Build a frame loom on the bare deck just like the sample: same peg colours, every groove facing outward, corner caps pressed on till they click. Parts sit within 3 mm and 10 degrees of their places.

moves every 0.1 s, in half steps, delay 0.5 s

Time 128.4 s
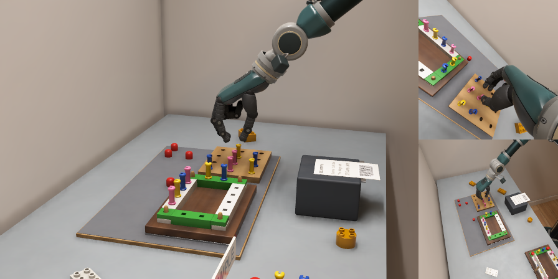C519 R513588514499600500402499518018t515530624i523563626m507563625r490540566l479539559e602488498

hold
hold
hold
R500500496
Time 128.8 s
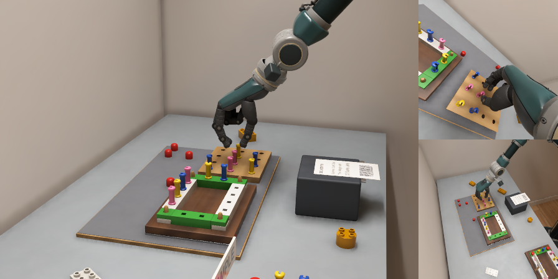C519 R514591516500600500404500527018t515530624i523563626m507563625r490540566l479539559e592483494

hold
hold
R500500496
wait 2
R500508496
R500518496
R501528497
R499530498
R501524497
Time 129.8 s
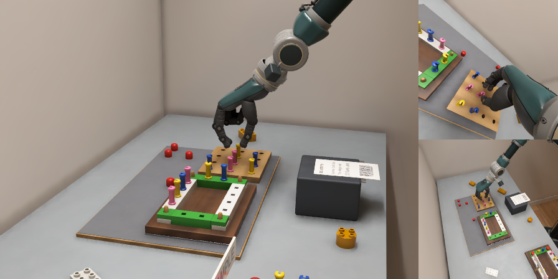C519 R514592515500600500404500526018t515530624i523563626m507563625r490540566l479539559e592483494

hold
hold
hold
Rt500501500i500498499m500499500
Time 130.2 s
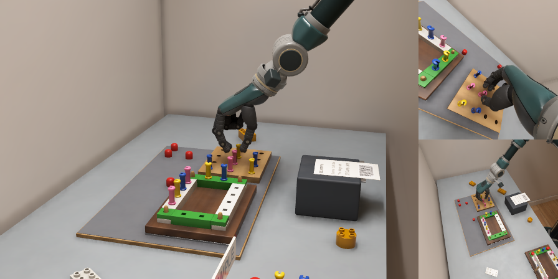C519 R514595515500600500404500526018t515530624i523563626m507563625r490540566l479539559e589484494

Rt500505500i500494499m500495500
Ri500495500
Rt500504500i500496500m500495500
Rt500504500i500496500m500495500
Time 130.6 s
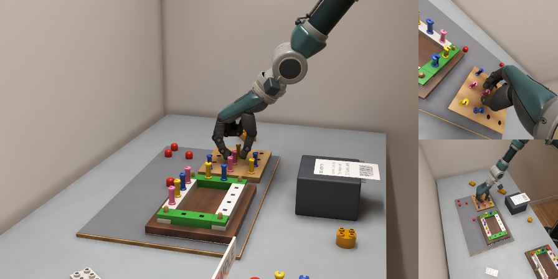C519 R514598515500600500404500526018t515530624i523563626m507563625r490540566l479539559e587486494

Rt500504500i500495500m500495500
Rt500504500m500495500
Rt500499500i500495500m500499500
Rt500504499i500499499m500499499
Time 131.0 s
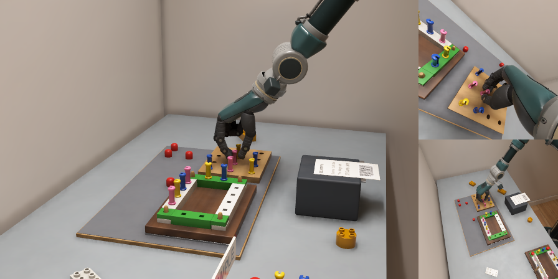C519 R514598516500600500404500526009t515535624i524558625m507559625r490540566l479539559e587486494

Rt501509497i499498498m499497498r500500497l500500498
hold
R500486496i499497499m500496499r500500497l501500497
R500470496t500506498i499496499r500500497
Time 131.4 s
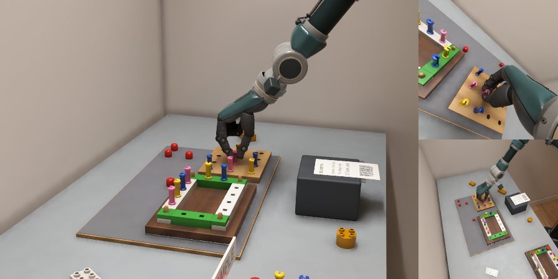C519 R514598515500600500404500526002t515537625i524554626m507554626r490540566l479539559e587486494

R500444496m500496498l501500498
R500424494r500500497l500500498
R501426476
R501446450r499501497l500500498
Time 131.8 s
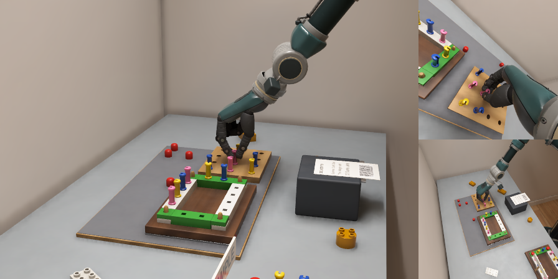C519 R514598515500600500404500526000t515539624i524555625m506554625r490540563l479540558e587486494

R499474429500500500500t500507498i499496499l500501498
R498492423501502502500l500501498
R499502420r500501498e404450416
R501504415l500501498
